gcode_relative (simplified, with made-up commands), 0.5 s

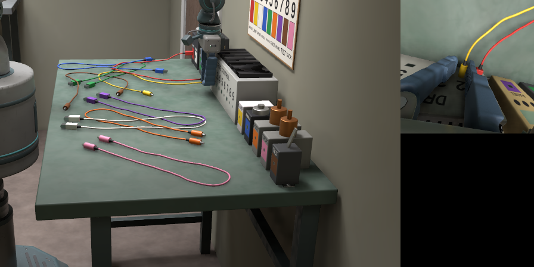R 650 -187 44, 2 6 -100, 25 96 7, 21. Base. Camera -103 -1679 520, 41 84 -36, 90 -43 4

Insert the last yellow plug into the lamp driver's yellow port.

G91 G1 X-10.1 Y3.0 Z27.0
